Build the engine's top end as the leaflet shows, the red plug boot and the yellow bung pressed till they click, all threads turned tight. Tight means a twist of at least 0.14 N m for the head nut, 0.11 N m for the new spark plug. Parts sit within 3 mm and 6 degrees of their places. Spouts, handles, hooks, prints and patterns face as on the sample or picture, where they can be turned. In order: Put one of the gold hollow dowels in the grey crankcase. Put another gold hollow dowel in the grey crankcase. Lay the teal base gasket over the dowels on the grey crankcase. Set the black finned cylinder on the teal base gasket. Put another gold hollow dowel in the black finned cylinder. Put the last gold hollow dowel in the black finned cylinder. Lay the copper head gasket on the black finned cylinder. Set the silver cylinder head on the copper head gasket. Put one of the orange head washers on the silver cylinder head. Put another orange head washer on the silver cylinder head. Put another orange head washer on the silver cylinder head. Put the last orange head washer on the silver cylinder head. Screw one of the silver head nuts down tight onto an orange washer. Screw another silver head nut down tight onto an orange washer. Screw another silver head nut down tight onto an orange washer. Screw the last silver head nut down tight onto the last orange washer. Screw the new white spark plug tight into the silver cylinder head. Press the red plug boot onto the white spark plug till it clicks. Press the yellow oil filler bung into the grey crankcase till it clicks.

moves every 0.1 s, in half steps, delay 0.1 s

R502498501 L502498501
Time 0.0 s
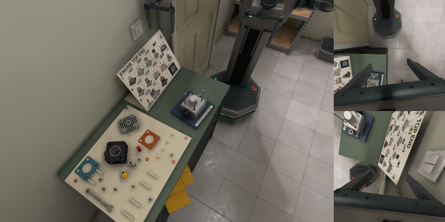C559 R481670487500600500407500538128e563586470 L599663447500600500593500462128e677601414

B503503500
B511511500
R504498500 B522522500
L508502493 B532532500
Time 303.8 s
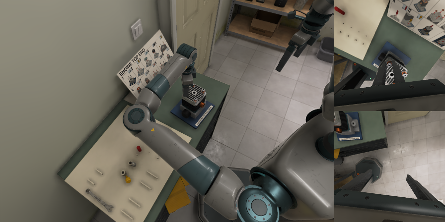C559 R631670411500600500579500562128e598553350 L511704397500600500492500600021e467646326

L501498498500572500500
L501498498500602500500
L501498498501624498500
L502498496501630498500
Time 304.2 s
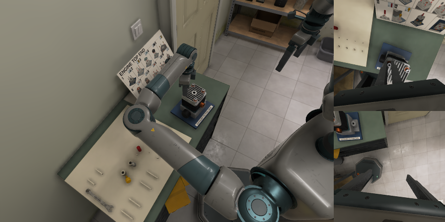C559 R631670411500600500579500562128e598553350 L511704398500600500536500593012e467646326

L502498496501632498500
L502498496500632500500
L502498496500634500500
L502498496500634500500
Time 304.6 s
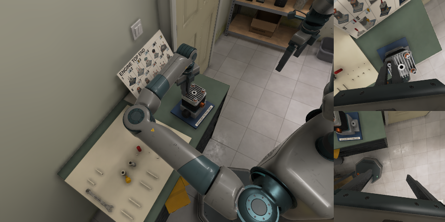C559 R631670411500600500579500562128e598553350 L511704398500600500588500548012e467647326

L502498496500634500500
L502498496500632500500
L502498496500632500500
L502498496500632500500
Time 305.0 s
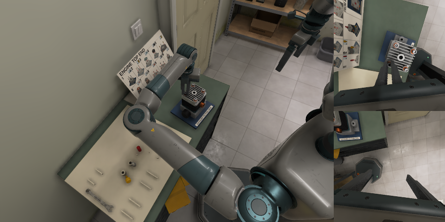C559 R631670411500600500579500562128e598553350 L511704398500600500595500469012e467647326

L501498498500634500500
L501498498500634500500
L501498498500632500500
L501498498500632500500
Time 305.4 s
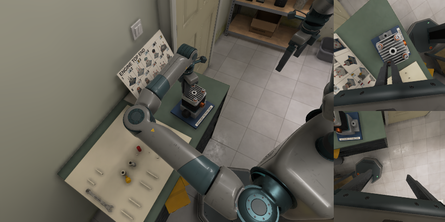C559 R631670411500600500579500562128e598553350 L511704398500600500535500406012e467647326

L501498498500632500500
L501498498500634500500
L501498498500632500500
L501498498500632500500
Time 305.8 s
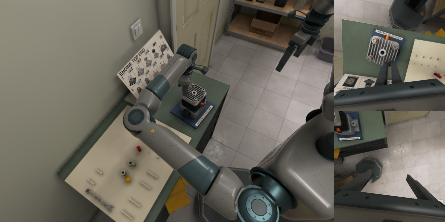C559 R631670411500600500579500562128e598553350 L511704398500600500466500406012e467647326

L501498498500632500500
L501498498500634500500
L501498498500634500500
L501498498500630500500
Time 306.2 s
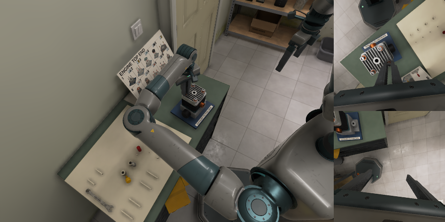C559 R631670411500600500579500562128e598553350 L511704397500600500409500459012e467648326

L501498498500616500500
L501498498500598500500
L501498498500562500500
L501498498500530500500
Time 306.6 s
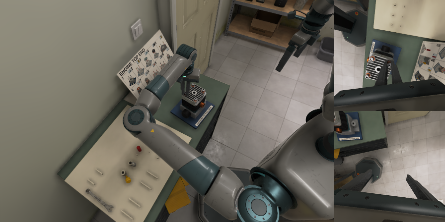C559 R631670411500600500579500562128e598553350 L511704397500600500405500530012e467648326

hold
hold
hold
L501498498500484500510
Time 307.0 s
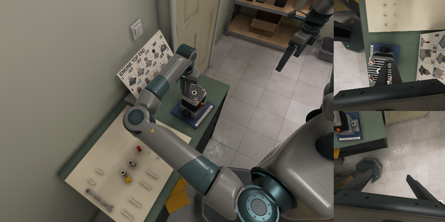C559 R631670411500600500579500562128e598553350 L511704397500600500409500542012e467648326

L501498498499464502509
L501498498499428502500
L501498498500398500500
L501498498500376500500
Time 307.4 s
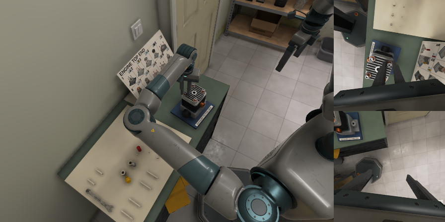C559 R631670411500600500579500562128e598553350 L511704398500600500401500517021e467647326

L502498496500370500500
L502498496500368500500
L501498498500368500500
L501498498500366500500
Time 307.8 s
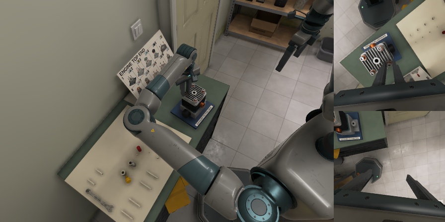C559 R631670411500600500579500562128e598553350 L511704397500600500425500434021e467648326

L501498498500366500500
L501498498500366500500
L501498498500368500500
L501498498500368500500
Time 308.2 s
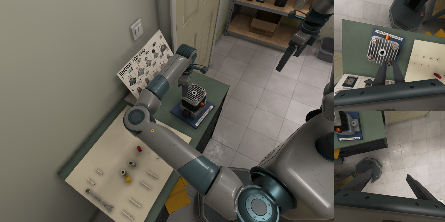C559 R631670411500600500579500562128e598553350 L511704398500600500486500401021e467648326

L502498496500368500500
L502498496500368500500
L501498498500368500500
L501498498500368500500
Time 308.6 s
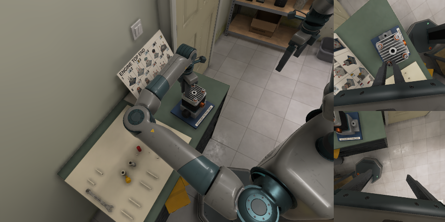C559 R631670411500600500579500562128e598553350 L511704397500600500561499421021e467648326

L501498498499366502500
L503498499499366502500
L503498499501366503500
L501498498502368501500
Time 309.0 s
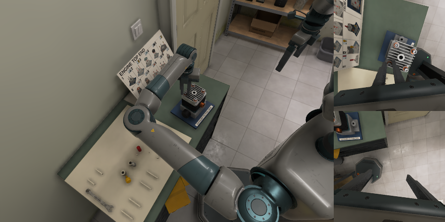C559 R631670411500600500579500562128e598553350 L511704398500600499599500490021e467648326

L501498498502368501500
L499498497500368500500e499496497
L502498496500368500500
L502498496500368500500
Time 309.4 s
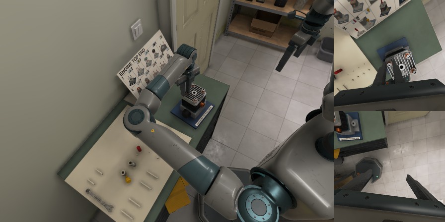C559 R631670411500600500579500562128e598554349 L511704398500600500570500572021e467647326

L501498498500370500500
L501498498500382500500
L501498498500402500500
L501498498500438500500
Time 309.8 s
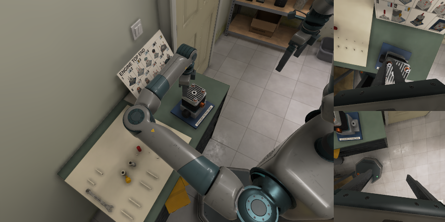C559 R631669411500600500579500562128e598554349 L511704398500600500505500600021e467647326

L501498498500470500500
hold
hold
hold
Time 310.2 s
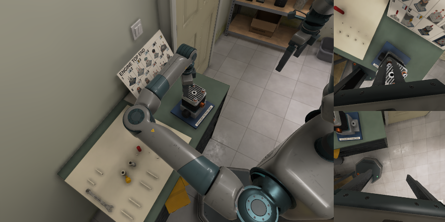C559 R631670411500600500579500562128e598554349 L511704398500600500491500600021e467647326

L501498498500500500479
hold
hold
hold
L501498498500510500500
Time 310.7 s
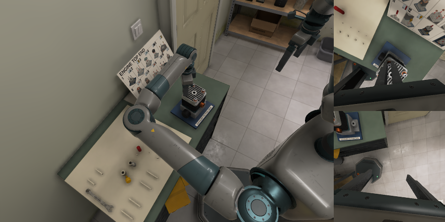C559 R631670411500600500579500562128e598554349 L511704398500600500491500600012e467647326

L501498498500524500500
L501500498500552500500
L501500498502588501500
L501500498502616501500
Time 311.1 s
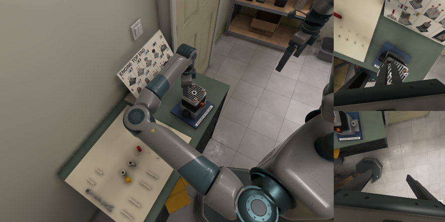C559 R631670411500600500579500562128e598554349 L511704398500600500504500600012e467647326

L501500498500628500500
L501500498500632500500
L501500498500632500500
L501500498500634500500
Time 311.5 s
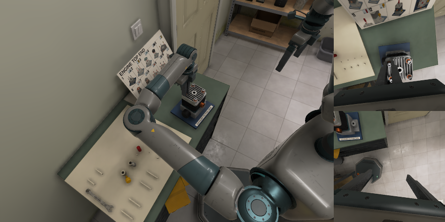C559 R631670411500600500579500562128e598554349 L511704398500600500570500572012e467647326

L501500498500632500500
L501500498500634500500
L501500498500632500500
L501500498500634500500
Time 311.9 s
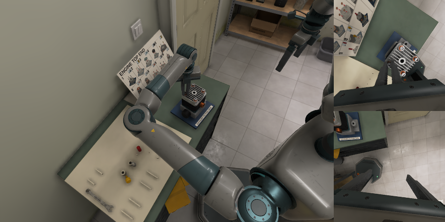C559 R631670411500600500579500562128e598554349 L511704398500600500599500489012e467647326

L501498498500632500500
L501498498500634500500
L501498498500632500500
L501498498500634500500
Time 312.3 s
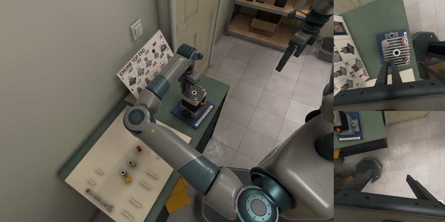C559 R631670411500600500579500562128e598554349 L511704398500600500561500421012e467648326

L501500498500632500500
L501500498500634500500
L501500498500632500500
L501500498500634500500
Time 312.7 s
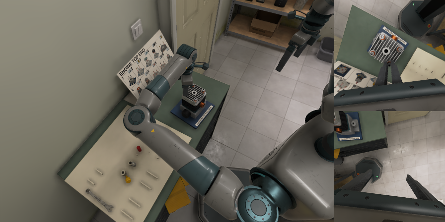C559 R631669411500600500579500562128e598554349 L511704398500600500495500400012e467648326

L501498498500632500500
L501498498500624500500
L501498498500610500500
L501500498500582500500
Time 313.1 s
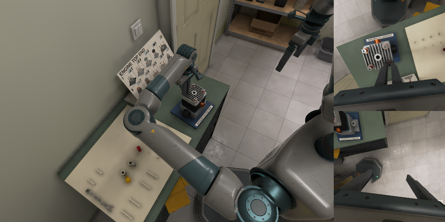C559 R631670411500600500579500562128e598554349 L511704398500600500425500433012e467648326

L502498496500548500500
hold
hold
hold
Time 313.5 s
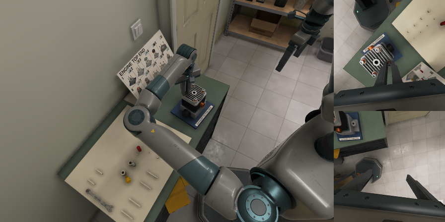C559 R631670411500600500579500562128e598554349 L511704398500600500407500464014e467648326

L502498496500502500511
hold
L501498498
hold
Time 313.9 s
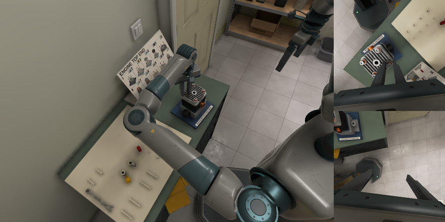C559 R631670411500600500579500562128e598554349 L511704397500600500406500465025e467648326

hold
hold
L500482496500498500506
L497466492500496500500
L485448480500488500500
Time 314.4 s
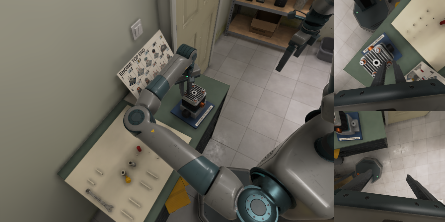C559 R631670411500600500579500562128e598554349 L511704397500600500406500465031e467648326

L471448463500478500500
L457462445500466500500
L447482432500458500500
L443502428500454500500
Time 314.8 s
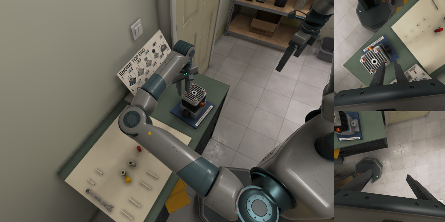C559 R631670411500600500579500562128e598554349 L507695393500600500411500454031e463644321

L442514425500454500500
L443520426500454500500
L443522426498454499500e459510422
L443520428498454499500
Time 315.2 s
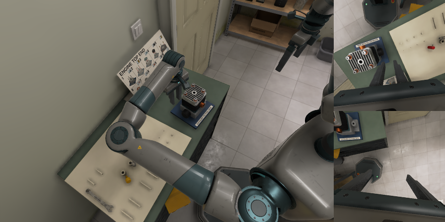C559 R631669411500600500579500562128e598554349 L495698378500600501430501429031e452646304

L443520428498454499500
L443520428500452500500
L443520428499452502500
L443520428499454502500
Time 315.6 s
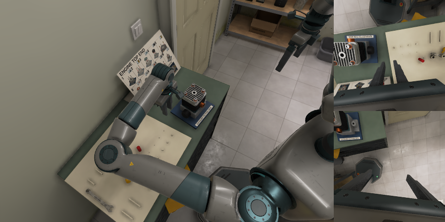C559 R631669411500600500579500562128e598554349 L486701368500600500449501414031e448647293

L443522428498454499500
L443522428500454500500
L443520428500454500500
L444520429500454500500
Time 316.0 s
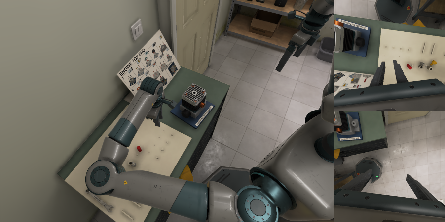C559 R631669411500600500579500562128e598554349 L476705355500600500476500403031e443650277

L444520429498454499500
L444520429500454500500
L444520429499454502500e497502415
L443520428499454502500
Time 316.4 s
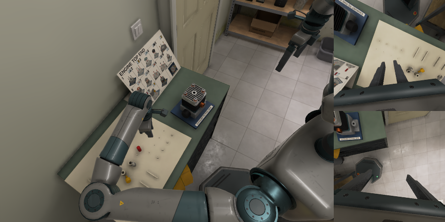C559 R631669411500600500579500562128e598554349 L464710341500600501508500400031e441652257

L443520428500454500500
L444520429500454500500
L444522429500454500500
L444526429499454502500
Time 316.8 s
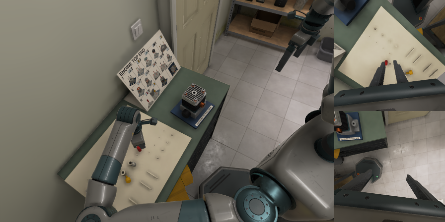C559 R631669411500600500579500562128e598554349 L454714328500600501535500406031e442653242

L445532431499454502500
L452540436497458501500
L460544449500466500500
L475546467500478500500
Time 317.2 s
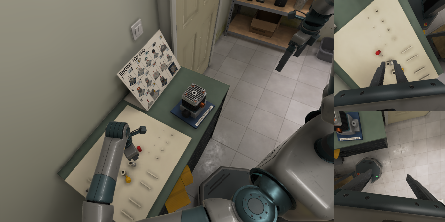C559 R631669411500600500579500562128e598554349 L445719318500600500557500418031e444654233

L488540483
L500526496
L503512499
hold
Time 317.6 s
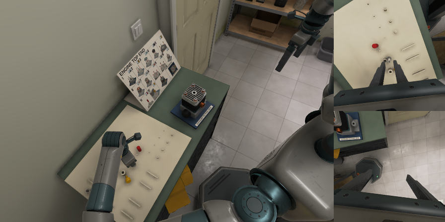C559 R631669411500600500579500562128e598554349 L441727314500600500565500424031e445657229

hold
hold
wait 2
L504496502
L505496502
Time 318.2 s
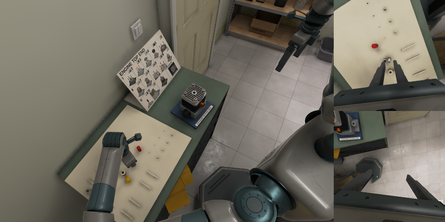C559 R631669411500600500579500562128e598554349 L441727314500600500564500424031e445657229

hold
hold
hold
L503510499
L503524499500498500500
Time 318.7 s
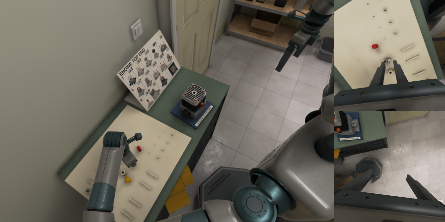C559 R631669411500600500579500562128e598554349 L442727314500600500564500423031e445657229

L503540499
L503546499e499508506
L504550500
L504546502
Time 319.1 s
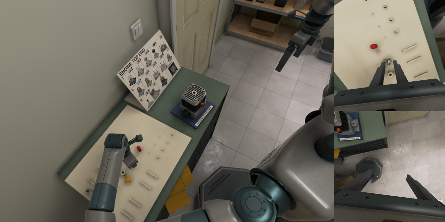C559 R631669411500600500579500562128e598554349 L442733314500600500565500424031e445658229

L504538502
L502524501
L503512499
hold
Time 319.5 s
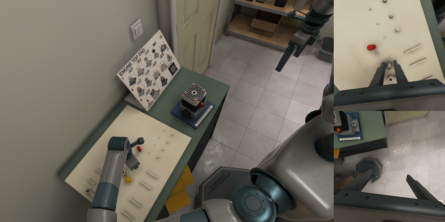C559 R631669411500600500579500562128e598553350 L442741314500600500565500424031e445660230

hold
L503498499
hold
L503498499500500500470
hold
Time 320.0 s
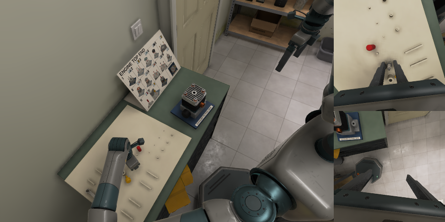C559 R631669411500600500579500562128e598553350 L442741314500600500565500424028e445660230

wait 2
L503496499
L503484499
L502470501
L502452501
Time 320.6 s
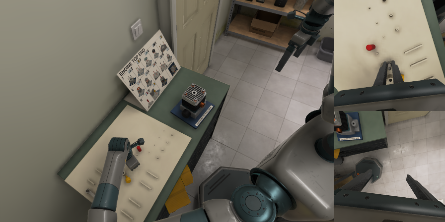C559 R631669411500600500579500562128e598554350 L442740314500600500565500424017e445660230

L505440502500498500500
L520432518500490500500
L538428537500480500500
L557428559499468502500
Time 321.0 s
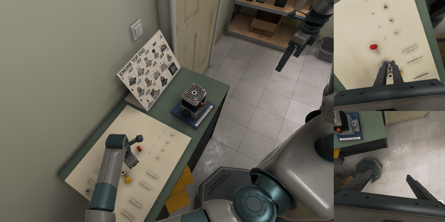C559 R631669411500600500579500562128e598553350 L442732315500600500566500425017e445658230

L569428571500460500500
L577432577500456500500e485480592
L578434579500454500500
L581438578500454500500
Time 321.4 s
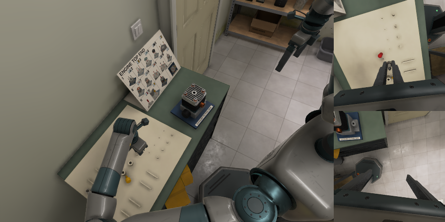C559 R631669411500600500579500562128e598554350 L453720326500600500581500441017e442655242

L579440578500454500500
L578444579501456498500
L578446579501456498500
L578450579500454500500
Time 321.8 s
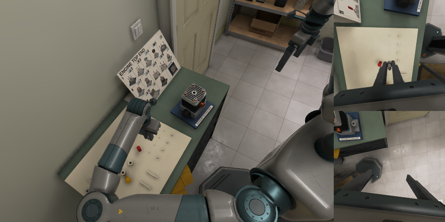C559 R631669411500600500579500562128e598554349 L466709340500600500594500466017e441652259

L580452580500454500500
L580456580500454500500
L578460579500454500500e526472608
L579464578500454500500e531470606
